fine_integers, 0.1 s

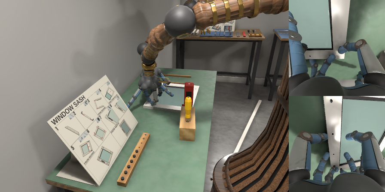R 696 -77 31, -23 3 -97, -60 78 16, 85, tips 0 -52 179, 52 0 179, 0 52 179, -52 0 179. L 700 61 26, 0 1 -100, -62 79 1, 18, tips 0 18 161, 144 0 159, 0 -20 163, -145 0 158. Base. Camera 442 1147 653, 23 -86 -46, -97 -23 -6
69594,-7678,3079,9621,-27707,-1539,8452,0,-5225,17929,5191,2,17899,-18,5187,17863,-5212,1,17909,69998,6133,2555,-10224,29694,124,1811,0,1794,16146,14428,-9,15919,26,-1977,16277,-14519,-10,15837,0,0,0

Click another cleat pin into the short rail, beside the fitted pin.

69607,-7658,3008,9613,-27673,-1552,8259,0,-5065,17863,5139,1,17894,-18,5133,17858,-5015,156,17868,69922,6092,1129,-10181,29727,4,2981,0,2712,17039,14660,-9,15751,67,-2225,16529,-14659,-11,15771,-9,5,2
